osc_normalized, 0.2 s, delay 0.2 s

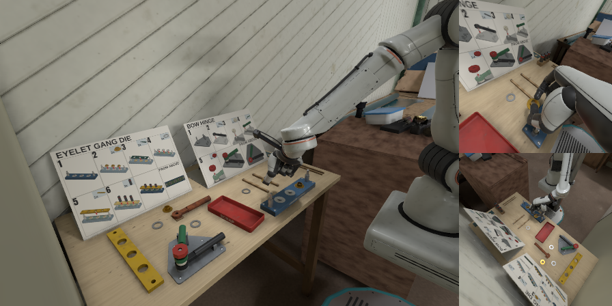R 535 185 100, 35 12 -93, 36 -93 1, 5, tips 24 48 155, 25 83 157, 9 64 89, -14 61 80, -31 60 72. Base. Camera 81 828 546, 66 -64 -39, -71 -71 -2

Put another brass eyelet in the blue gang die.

[-0.060, -0.026, -0.173, -0.003, 0.005, 0.007, 1.00, 0.000, 0.000, 0.000, 0.000, 0.000, 0.000, 0.000, 0.000, 0.000, 0.000, 0.000, 0.000, 0.000, 0.000, 0.000, 0.000, 0.000, 0.000]
